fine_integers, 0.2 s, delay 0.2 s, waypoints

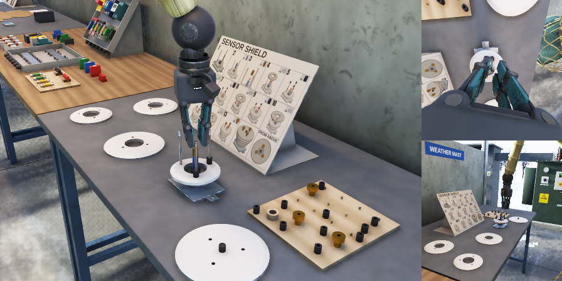R 590 -362 158, 0 0 -100, -68 73 0, 17. Camera -137 -812 555, 78 44 -43, 49 -87 0
58967,-36207,15827,-11500,29215,-67,1682

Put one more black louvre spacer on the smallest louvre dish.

61431,-48585,15827,-13842,28167,24,2382
